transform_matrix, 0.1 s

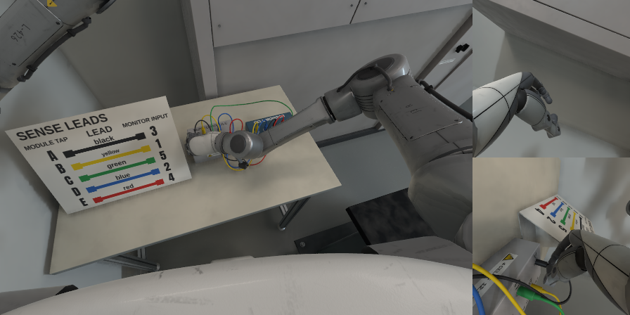R 582 78 105, 82 23 -52, -27 96 0, 0, tips 18 43 121, 20 59 122, 7 48 70, -11 46 63. L 703 249 549, 51 50 -70, -85 18 -49, 13, tips 16 -30 122, 18 -71 124, 6 -47 80, -11 -44 71. Base. Head -7 58. Camera 124 -8 696, 52 -6 -85, -12 -99 0
right matrix: -0.501 -0.267 0.823 0.582 -0.138 0.964 0.229 0.078 -0.854 0.001 -0.520 0.105; gripper: 0.000; thumb: 0.018 0.043 0.121; index: 0.020 0.059 0.122; middle: 0.007 0.048 0.070; ring: -0.011 0.046 0.063
left matrix: 0.118 -0.850 0.514 0.703 -0.848 0.183 0.498 0.249 -0.517 -0.494 -0.699 0.549; gripper: 0.013; thumb: 0.016 -0.030 0.122; index: 0.018 -0.071 0.124; middle: 0.006 -0.047 0.080; ring: -0.011 -0.044 0.071
base: 0.000 0.000 0.000
head: -0.117 1.012

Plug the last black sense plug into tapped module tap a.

right matrix: -0.504 -0.268 0.821 0.582 -0.139 0.963 0.229 0.078 -0.853 0.001 -0.523 0.102; gripper: 0.013; thumb: 0.016 0.029 0.122; index: 0.018 0.073 0.123; middle: 0.007 0.047 0.079; ring: -0.011 0.044 0.071
left matrix: 0.117 -0.850 0.513 0.704 -0.848 0.184 0.498 0.249 -0.518 -0.493 -0.699 0.549; thumb: 0.016 -0.029 0.122; middle: 0.007 -0.047 0.080
head: -0.116 1.012
